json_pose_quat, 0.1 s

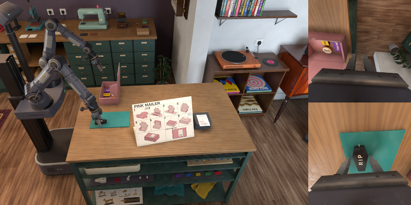R 517 -325 30, 17 0 -98, -1 100 0, 58. L 502 207 160, 37 -2 -93, 4 100 0, 24. Base. Camera 806 -1535 1249, 8 75 -66, 100 -10 1
{"right": {"position": [0.517, -0.325, 0.030], "rotation": [0.087, -0.004, 0.996, 0.000], "gripper": 0.058}, "left": {"position": [0.502, 0.207, 0.160], "rotation": [0.190, 0.022, 0.981, -0.005], "gripper": 0.024}, "base": [0.000, 0.000, 0.000]}

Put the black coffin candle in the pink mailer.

{"right": {"position": [0.517, -0.325, 0.023], "rotation": [0.088, -0.004, 0.996, 0.000]}}
